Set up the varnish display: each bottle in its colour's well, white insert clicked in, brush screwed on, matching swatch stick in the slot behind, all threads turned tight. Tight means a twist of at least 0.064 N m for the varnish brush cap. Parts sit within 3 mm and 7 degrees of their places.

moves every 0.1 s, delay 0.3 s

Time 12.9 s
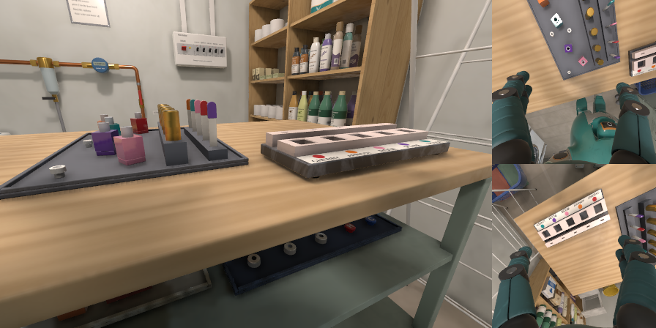C518 R545454336500600500400500498126t500425646i512574647m488574647e511421275 L449454326500600499600500502126t500575645i512426647m488426647e401415272 E499518

hold
R500496500e499502502 L500497499e498502502
R500488499501500500500e498503505 L500489499501500500500e497503506
R500480498e499498505 L500479498e497499507
R500473498501500500500e502492505 L500473498501500500500e500493506
R500467498e505487504 L500468498501500500500e503489504
R500473498e506485501 L500473498e504486502
R500477498501500500500e506481497 L500477499e504484499
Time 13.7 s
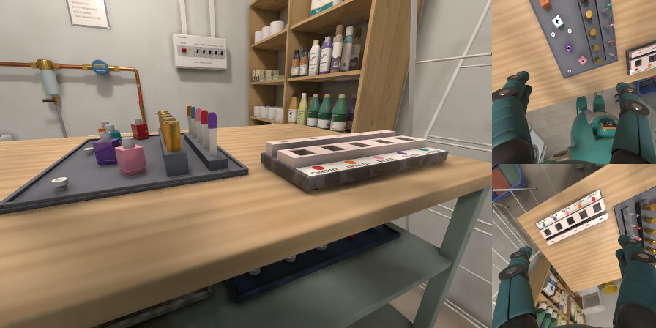C519 R545449334500600502400500499126t500425646i512574647m488574647e510425275 L449449324500600501600500501126t500575645i512426647m488426647e399419273 E499518

R500479499e506479495 L500479500e505483497
R500479500e509478494 L500479500501500500500e506483495
R501482501499500501500e513478494 L500482500500500500500e508484495
R500489502e514482495 L500489502499500500500e510488495
R500499505498500500500e514490496 L500499505498500500500e511495498
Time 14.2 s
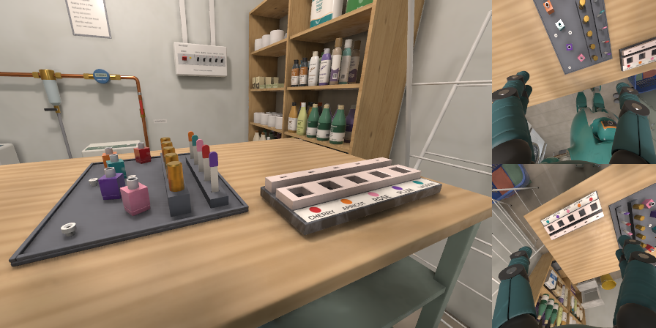C519 R543446333500600503400500499126t500425646i512574647m488574647e512425274 L447446323500600502600500501126t500575645i512426647m488426647e400420273 E499518

R500506505498500500500 L500505505498500500500e507503502
R500508504 L499508504
hold
L500494499
hold
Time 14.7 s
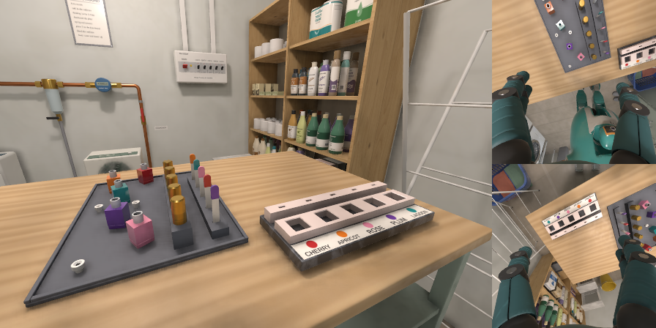C519 R544466334500600499400500498126t500425646i512574647m488574647e519440272 L448466323500600498600500502126t500575645i512426647m488426647e406438270 E499518

R502498495
R506499487e490496491
R510499475e483490483
R515498462e479483475
R519498455e480477470
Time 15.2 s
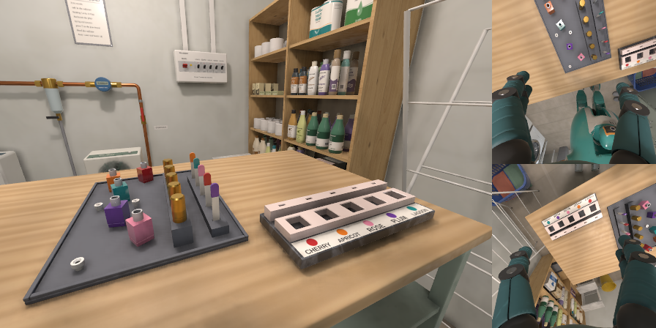C519 R545464332500600500400500498126t500425646i512574647m488574647e517438270 L448464323500600499600500502126t500575645i512426647m488426647e405437270 E499518

R521499452e483473466
R522499451e488474468
R521498451e488482471
R521500452e490489478
R520500453e492492483
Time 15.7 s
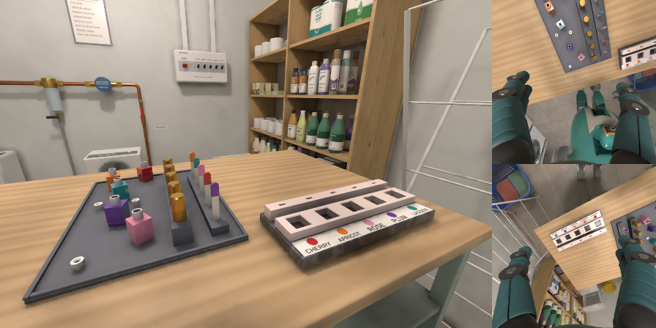C519 R556463306499600501400499497126t500425646i512574647m488574647e508426254 L448463323500600499600500502126t500575645i512426647m488426647e405437270 E499518

R518499459499500499500e494493485
R514498469
R509497480 L500497499
R504501490
hold
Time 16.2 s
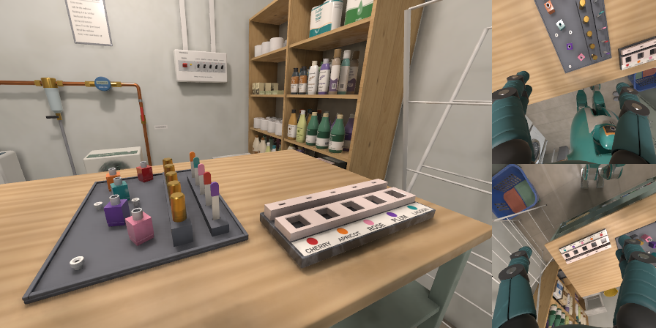C519 R565463285500600501400500497126t500425646i512574647m488574647e504421245 L448463323500600500600500502126t500575645i512426647m488426647e405436269 E499518

hold
hold
B501499498
B504494489
R501500501 B509487475
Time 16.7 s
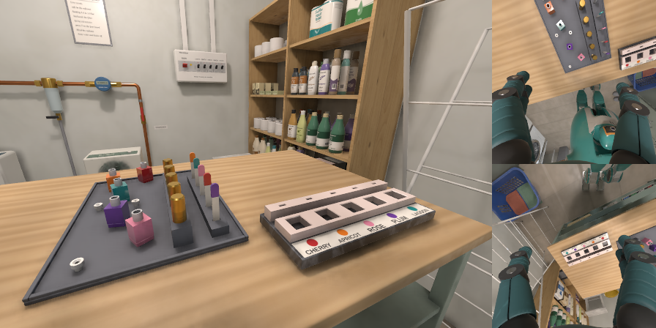C519 R566464283500600500400500497126t500425646i512574647m488574647e504421244 L448464322500600499600500502126t500575645i512426647m488426647e405437269 E499518

B513479460
B517473448
B520469440
B521466435
B521466434
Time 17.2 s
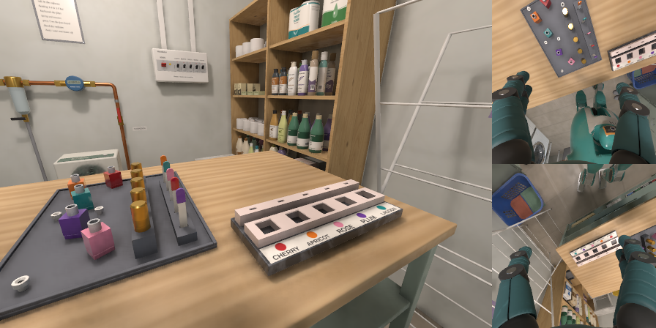C519 R575465281500600500400500503126t500425646i512574647m488574647e511422246 L460465327500600499600500496126t500575645i512426647m488426647e415438277 E499518

B520468438
B518471444
B515476455
B511483468
B506491482
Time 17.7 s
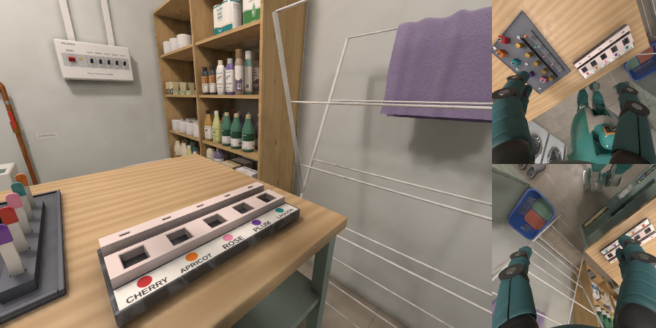C519 R575466281500600500400500502126t500425646i512574647m488574647e511423244 L459466325500600499600500497126t500575645i512426647m488426647e414439274 E499518

hold
hold
hold
hold
hold
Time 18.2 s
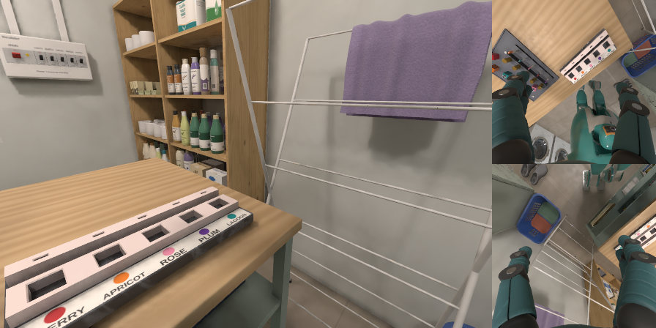C518 R566462282500600500400500498126t500425646i512574647m488574647e504420243 L448462321500600499600500502126t500575645i512426647m488426647e406435269 E499518

hold
hold
hold
R500500500 L500500500 E508499
E531497
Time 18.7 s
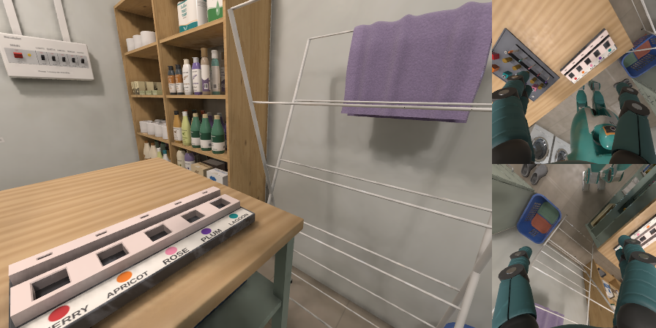C518 R567462282500600500400500498126t500425646i512574647m488574647e505420244 L449462322500600499600500501126t500575645i512426647m488426647e406435269 E499518

E564494
E597492
E619490
E626489
E616489
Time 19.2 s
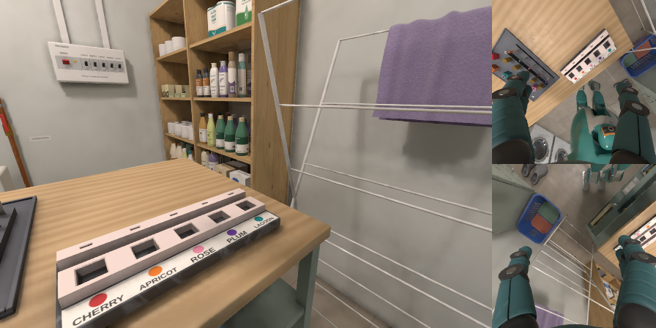C517 R572463275500600500400500509126t500425646i512574647m488574647e506421243 L459463327500600499600500490126t500575645i512426647m488426647e411436280 E511517

E591492
E555495
hold
hold
hold
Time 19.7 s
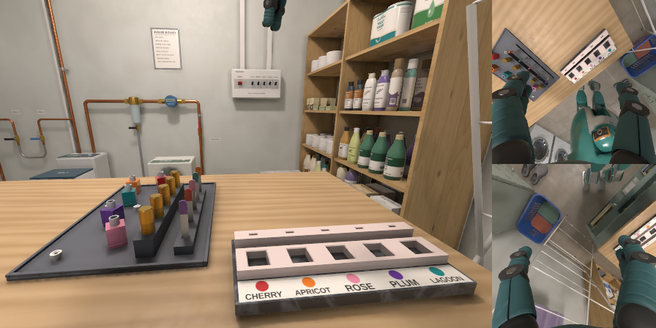C515 R589462227500600500424500564126t500425646i512574647m488574647e517419239 L526462335500600500576500435126t500575645i512426647m488426647e460435323 E543515

hold
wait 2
L494496504500502500500t500495500i500505500m500505500e494495499
L486494508500504500500t500488500i500512500m500512500e485490499
L474502515500506500500t500488500i500512500m500512500e470489502
L464516522500509500500t500490500i500511500m500511500e459495506
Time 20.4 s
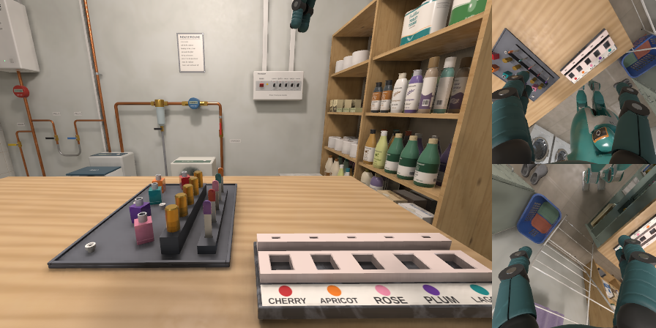C515 R586464219500600500430500572126t500425646i512574647m488574647e515421238 L534463333499600500569500427126t500574646i512427647m488427647e466436327 E545514

L458522526500511500500t500493500i500511500m500511500e454505509
L457521526500511499500t500494500i500511500m500511500e455510508
L457524526500511500500t500495500i500511500m500511500
L457522526500511500500t500494500i500511500m500511500
L457523526500511501500t500493500i500511500m500511500
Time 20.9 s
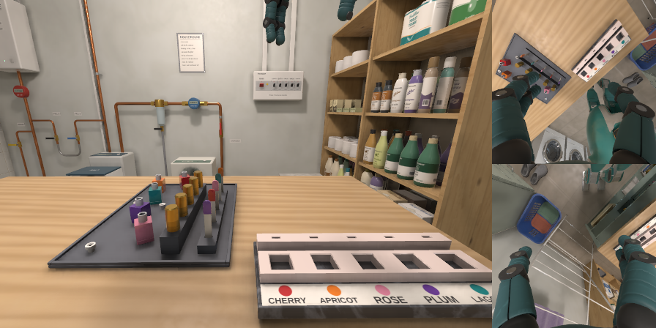C515 R586464219500600500430500571126t500425646i512574647m488574647e516421238 L515470344500600500556500417096t500559646i512446647m488446647e446435330 E545514

L457522526500511501500t500492500i500511500m500511500
L457523526501511500500t500491500i500512500m500512500
L457522525501511500500t500491500i500512500m500512500
L457522526500511501500t500491500i500511500m500511500
L457523526500511500500t500492500i500505500m500505500
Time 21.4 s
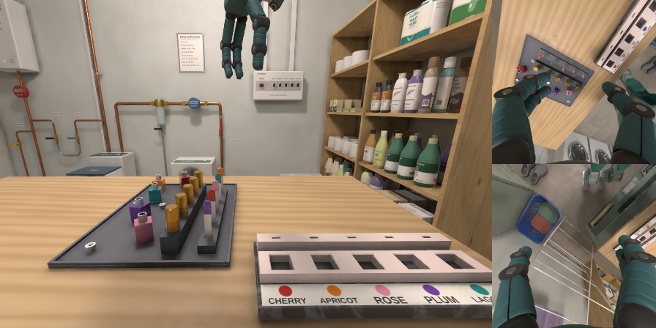C515 R586464219500600500430500571126t500425646i512574647m488574647e515421238 L495481357500600499540500408073t500550646i512460647m488460647e425443331 E545514

L457523526500511500500t500489500i500504500m500504500
L457522526500511500500t500488500
L457522525500511501500t500495499i500507499m500507499
L457522525501511501500t500497500i500501500m500501500
L459522525501511500500t500497500
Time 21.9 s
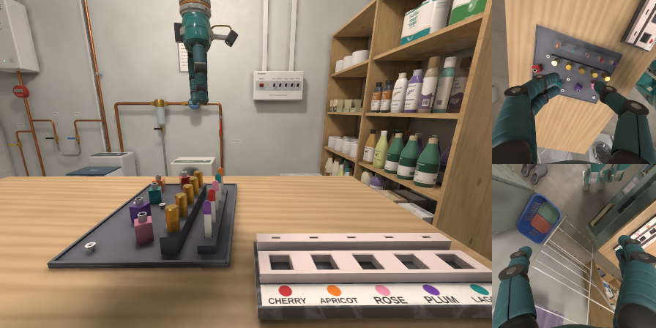C515 R586463219500600500430500571126t500425646i512574647m488574647e515421238 L470494372501600499518499402045t500534646i512471647m488471647e411448327 E545514

L463522522501510500500t500497500i500498500m500498500
L475521515500506501500
L488518507500503501500
L496511502
hold
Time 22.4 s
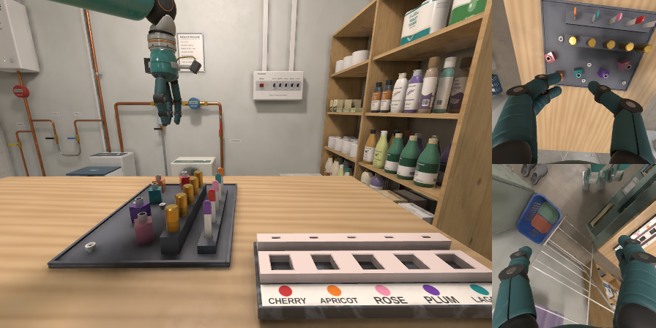C515 R586463219500600500430500571126t500425646i512574647m488574647e515421238 L451505384500600500501500400039t500529646i512473647m488473647e405450325 E545514

hold
hold
L501495495500499500500
L502494487500497499500
L504503475500493499500
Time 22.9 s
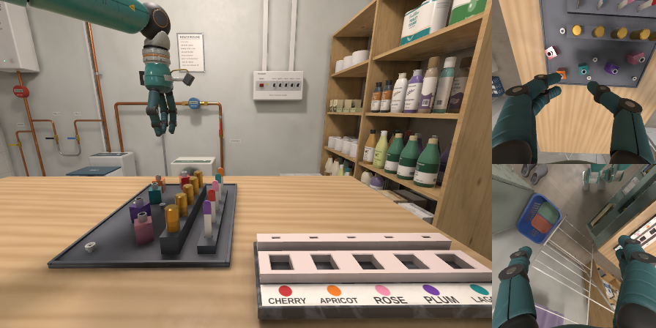C515 R586463219500600500430500571126t500425646i512574647m488574647e515421238 L449509385500600500500500400039t500529646i512473647m488473647e404451325 E545514

L505516465500490500500
L504524459500489500500
L504525457500488499500
L505524457499488499500
L505525456499488499500
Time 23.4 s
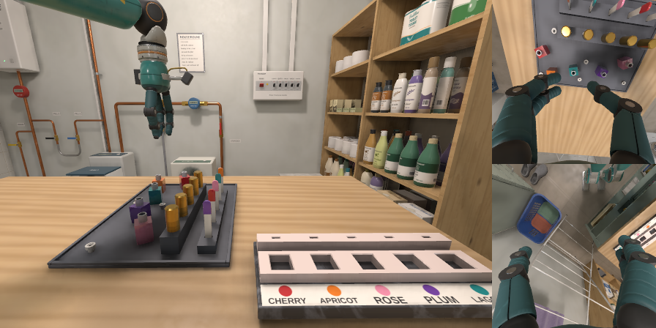C515 R586464219500600500430500571126t500425646i512574647m488574647e515421238 L451512373500600500511500401039t500529646i512473647m488473647e396449319 E545514

L505525457499488500500
L505525457499488500500
L505524460499489499500
L505523464500490499500
L503521477500494500500
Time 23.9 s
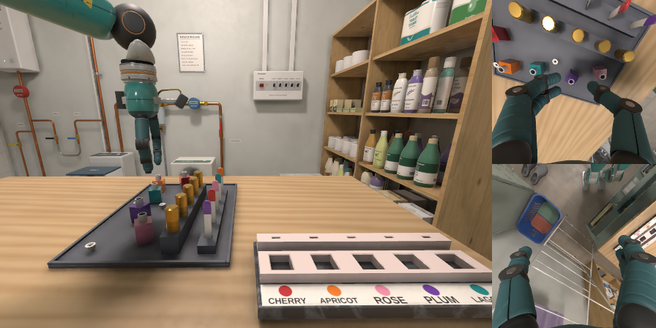C515 R586464219500600500430500572126t500425646i512574647m488574647e515421238 L453527347500600500535500406039t500529646i512473647m488473647e390447312 E545514

L501517489499497500500
L500510497
hold
hold
L500500500
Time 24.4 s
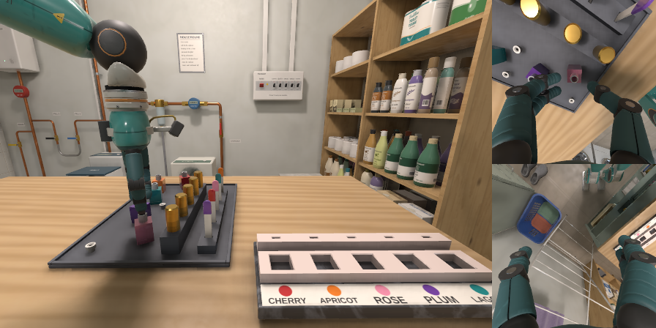C515 R586464219500600500430500571126t500425646i512574647m488574647e515421238 L454537336500600499544499410039t500529646i512473647m488473647e390448313 E545514

L500502500
L500508500501500500500
L499514500
L499518500
L500519500
L500517500
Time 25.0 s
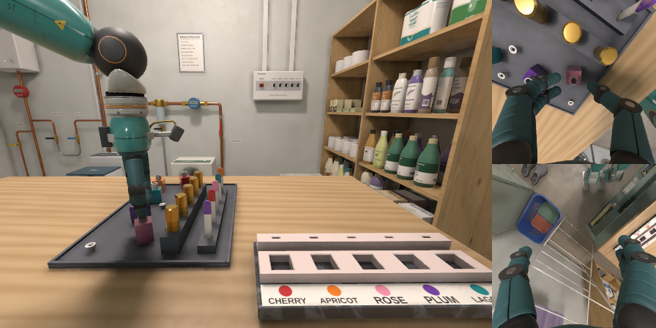C515 R586464219500600500430500571126t500425646i512574647m488574647e515421238 L454539336500600500544500410039t500529646i512473647m488473647e390448313 E545514

L500512500
L500507500
hold
L500500500
Lt500495500i500504500m500504500
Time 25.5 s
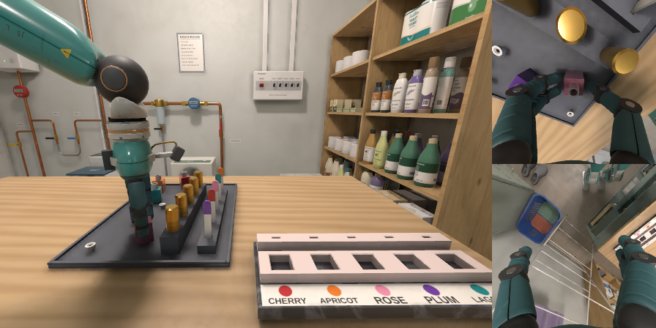C515 R586463219500600500430500571126t500425646i512574647m488574647e515421238 L454547336500600500545500410039t500529646i512473647m488473647e393450316 E545514

Li500505500m500505500
Lt500495500i500505500m500505500
Lt500495500i500505500m500505500
Lt500495500i500505500m500505500
Lt500495500i500505500m500505500
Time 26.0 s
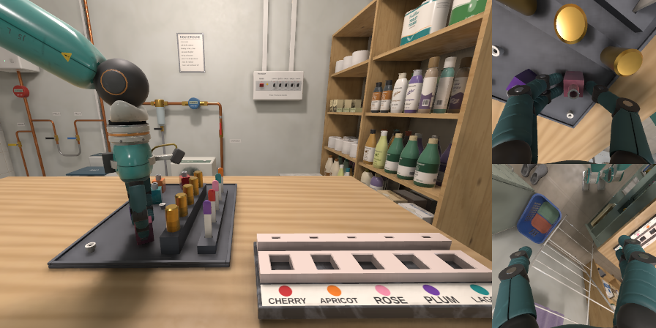C515 R586464219500600500430500571126t500425646i512574647m488574647e515421238 L454548336500600500544500410031t500524646i512477647m488477647e393450316 E545514

Lt500499500i500501500m500501500
Lt500494498i500504499m500504499
Lt500489496i500508497m500508497
Lt500486494i500510496m500510496
L500499500t500487495
L500494500t500486495i500511497m500511497
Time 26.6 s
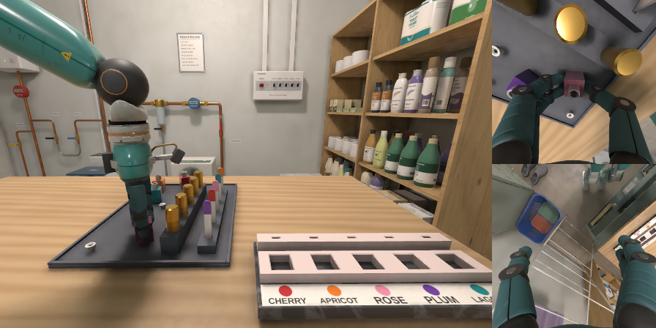C515 R586464219500600500430500571126t500425646i512574647m488574647e515421238 L454548336500600500544500410023t500521646i512480647m488480647e393450316 E545514

L500487500
L500482500
L500480500
L500481500
L500484500
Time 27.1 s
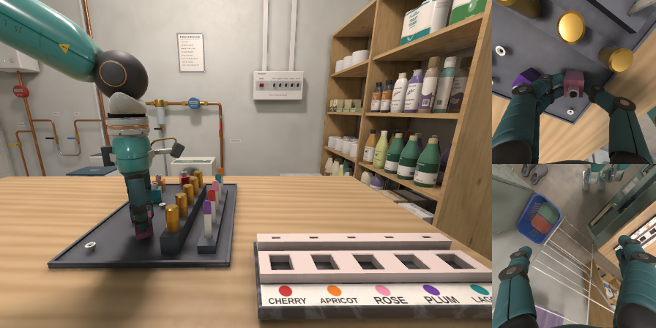C515 R586463219500600500430500571126t500425646i512574647m488574647e515421238 L454543336501600500544500410023t500520645i512480647m488480647e391449314 E545514

L500490500
hold
hold
hold
L501489500500499500500
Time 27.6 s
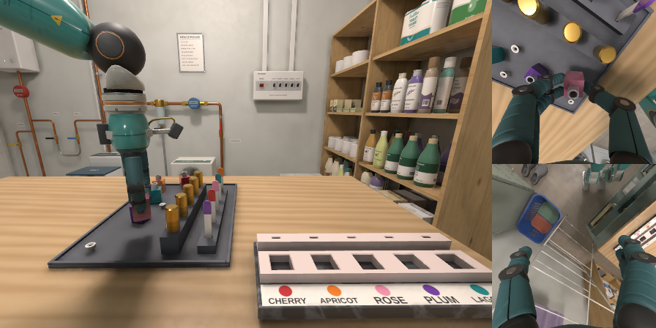C515 R586464219500600500430500571126t500425646i512574647m488574647e515421238 L454536336501600500544500410023t500520645i512480647m488480647e390447312 E545514

L503478500
L512470500501496500500
L523470499501493499500
L536478499501489499500
L546487499501486498500
L552494498501485498500
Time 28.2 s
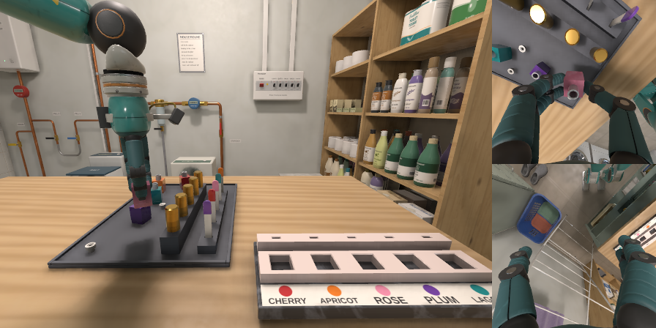C515 R586463219500600500430500572126t500425646i512574647m488574647e515421238 L459525336501600501549501413023t500520645i512480647m488480647e390447312 E545514

L553497497501484498500
L553498497501483497500
L554498496501483497500e546510525
L553498493502483497500e547508521
L552499490502482497500e548507517
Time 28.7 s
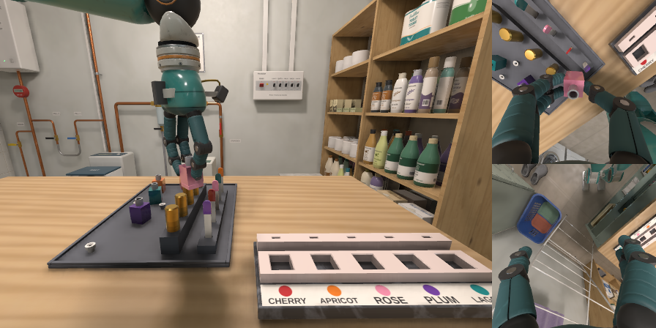C515 R586464219500600500430500571126t500425646i512574647m488574647e515421238 L483521335503600504569501428023t500520645i512480647m488480647e409453328 E545514

L549500486501482496500e546505512
L547501483501482496500
L545502480501481496500
L543502478500482496500
L541502477500482496500
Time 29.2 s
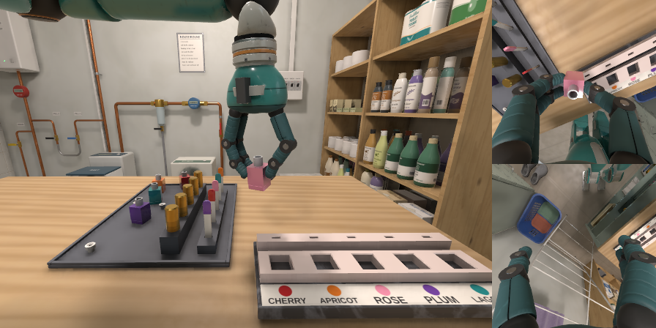C515 R586463219500600500430500572126t500425646i512574647m488574647e515421238 L513521329507599508590498457023t500520645i512480647m488480647e435457336 E545514

L540503476501482496500
L537508476501483496500
L534512478500485496500
L524518485500489497500
L514522492500494498500
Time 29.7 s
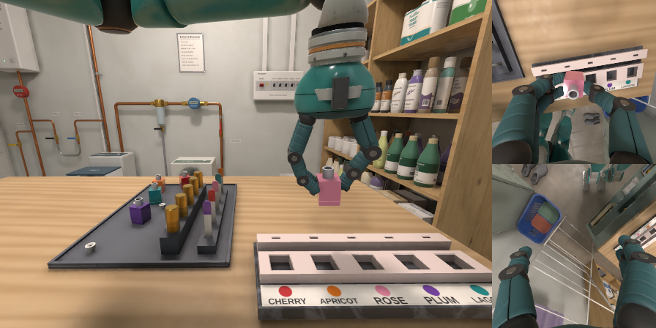C515 R586464219500600500430500571126t500425646i512574647m488574647e515421238 L533522317509599512599493486023t500520645i512480647m488480647e459461336 E545514

L506522496500497499500
L501517498t500488496i500511496m500511496e503506500
L500510500
hold
hold
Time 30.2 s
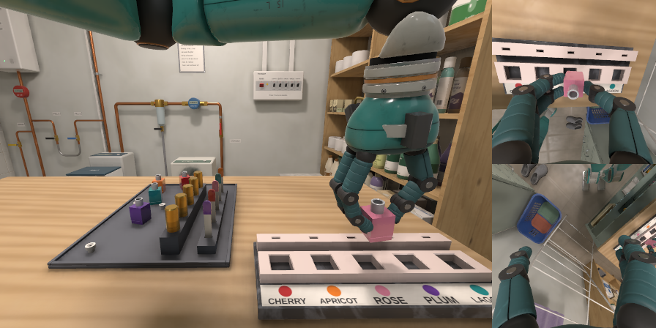C515 R586464219500600500430500571126t500425646i512574647m488574647e515421238 L542533311510599513599489500023t500520645i512480647m488480647e468467335 E545514

hold
L498505500
L498509500
L498510500
L498508500
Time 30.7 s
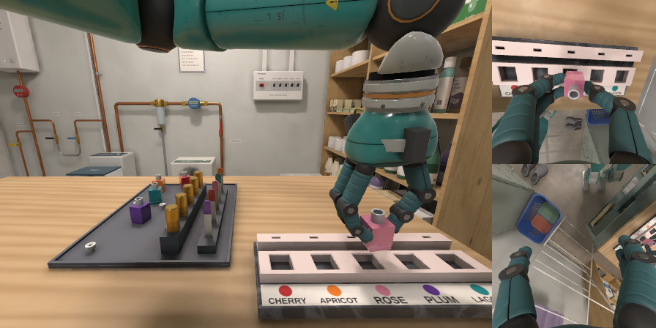C515 R586463219500600500430500571126t500425646i512574647m488574647e515421238 L541535312511599513599489500023t500520645i512480646m488481646e468467335 E545514

L499506500
L500505500
L500505500
L499505500
L499503499
